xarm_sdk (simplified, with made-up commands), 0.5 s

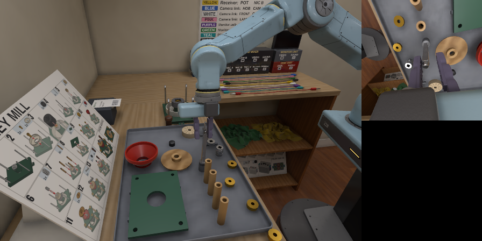R 678 238 135, -6 24 -97, 97 23 0, 24. Camera 710 713 451, 8 -86 -50, -100 -9 0
arm.set_servo_cartesian([678.2, 237.5, 135.3, -179.9, -14.2, 103.5])
arm.set_gripper_position(282)

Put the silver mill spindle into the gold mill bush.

arm.set_servo_cartesian([679.5, 239.4, 127.8, -180.0, -14.2, 103.5])
arm.set_gripper_position(105)
